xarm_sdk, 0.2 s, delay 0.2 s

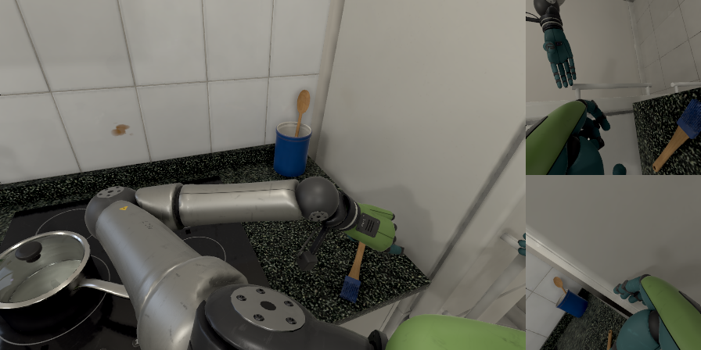R 437 -120 223, 20 97 -15, 97 -22 -14, 96, tips 15 -12 123, 21 106 124, 4 106 125, -13 107 122, -28 104 102. L 445 129 136, 68 -4 -74, 7 100 1, 31, tips 16 -15 108, 16 -79 109, 6 -43 74, -10 -40 66, -21 -39 60. Camera -42 188 590, 76 31 -58, 41 -91 5
right.set_servo_cartesian([436.9, -119.7, 222.9, -137.2, -78.2, 34.9])
right.set_gripper_position(850)
right.move_thumb(14.9, -12.0, 123.1)
right.move_index(21.1, 105.6, 124.2)
right.move_middle(3.9, 106.3, 125.3)
right.move_ring(-12.6, 106.7, 121.6)
right.move_little(-28.1, 104.4, 102.2)
left.set_servo_cartesian([444.7, 129.4, 136.5, 179.3, 42.6, 175.3])
left.set_gripper_position(276)
left.move_thumb(15.9, -14.9, 108.4)
left.move_index(15.9, -78.7, 108.6)
left.move_middle(6.2, -43.4, 73.9)
left.move_ring(-9.8, -40.3, 65.8)
left.move_little(-21.2, -38.8, 59.6)

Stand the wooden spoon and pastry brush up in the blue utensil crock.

right.set_servo_cartesian([436.9, -119.6, 222.8, -137.0, -78.2, 34.7])
left.set_servo_cartesian([418.6, 132.1, 75.4, 180.5, 26.8, 177.7])
left.set_gripper_position(273)
left.move_thumb(15.8, -14.8, 108.5)
left.move_index(15.9, -78.9, 108.7)
left.move_middle(6.2, -43.4, 74.0)
left.move_ring(-9.9, -40.4, 65.8)
left.move_little(-20.9, -38.8, 59.6)
